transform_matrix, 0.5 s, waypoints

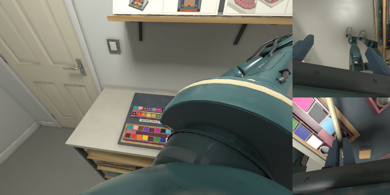R 162 -431 58, 0 1 -100, -1 -100 -1, 9. L 347 350 357, 0 0 -100, 0 -100 0, 110. Base. Head -52 41. Camera 81 -66 589, 47 -59 -66, -78 -62 0
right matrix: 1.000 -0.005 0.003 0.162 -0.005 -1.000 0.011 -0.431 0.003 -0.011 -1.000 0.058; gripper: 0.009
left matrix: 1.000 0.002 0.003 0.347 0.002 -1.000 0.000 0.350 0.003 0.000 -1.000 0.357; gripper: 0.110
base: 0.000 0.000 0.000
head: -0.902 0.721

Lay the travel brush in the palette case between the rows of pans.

right matrix: 0.893 0.450 0.006 0.252 0.450 -0.893 0.007 -0.356 0.009 -0.003 -1.000 0.057; gripper: 0.000
left matrix: 1.000 0.002 0.002 0.347 0.002 -1.000 0.000 0.350 0.002 0.000 -1.000 0.357
